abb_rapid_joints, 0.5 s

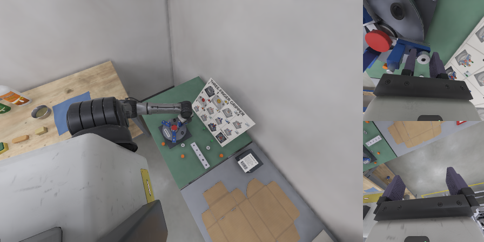R joints 13 122 6 122 127 -89 30, 318 -408 697, 0 0 -100, 0 -100 0, 94. L joints -10 38 -11 103 34 -84 123, 330 384 117, 0 0 -100, 96 28 0, 32. Torso joints 652. Base. Head 70 66. Camera 180 56 918, 14 38 -91, 94 -34 0
T_ROB_R: MoveAbsJ [13.3,122.3,6.0,122.3,127.4,-89.2,30.0], vmax, fine, tool0;
T_ROB_R: g_MoveTo 94.0;
T_ROB_L: MoveAbsJ [-10.2,38.1,-11.2,103.1,34.5,-83.5,123.3], vmax, fine, tool0;
T_ROB_L: g_MoveTo 32.2;
Set_torso [652.4];
Set_base [0.0,0.0,0.0];
Set_head [70.0,66.0];

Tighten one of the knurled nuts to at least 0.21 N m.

T_ROB_L: MoveAbsJ [-11.2,21.4,5.0,103.0,22.1,-92.5,163.3], vmax, fine, tool0;
Set_base [0.0,-0.1,0.0];
